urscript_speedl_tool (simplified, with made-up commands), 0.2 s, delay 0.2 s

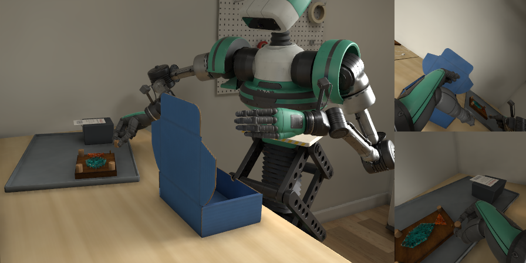R -259 367 1215, -44 75 -49, -75 -1 66, 4, tips 15 33 124, 16 60 125, 7 45 63, -10 42 56, -22 41 51. L 138 219 962, -86 15 49, 51 22 83, 96, tips 15 12 123, 21 -106 124, 4 -106 125, -13 -107 122, -28 -104 102. Base. Camera 430, 0 26 97, 100 -1 0

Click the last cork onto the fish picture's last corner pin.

right: speedl(in_tool([0.019, 0.011, 0.028, 0.00, 0.00, 0.00]), a=5)
right: rq_move(255)
right: set_thumb([0.000, 0.000, 0.000])
right: set_index([0.000, 0.000, 0.000])
right: set_middle([0.000, 0.000, 0.000])
right: set_ring([0.000, 0.000, 0.000])
right: set_little([0.000, 0.000, 0.000])
left: speedl(in_tool([0.000, 0.000, 0.000, 0.00, 0.00, 0.00]), a=5)
left: rq_move(0)
left: set_thumb([0.000, 0.000, 0.000])
left: set_index([0.000, 0.000, 0.000])
left: set_middle([0.000, 0.000, 0.000])
left: set_ring([0.000, 0.000, 0.000])
left: set_little([0.000, 0.000, 0.000])
set_base([0.000, 0.000, 0.00])
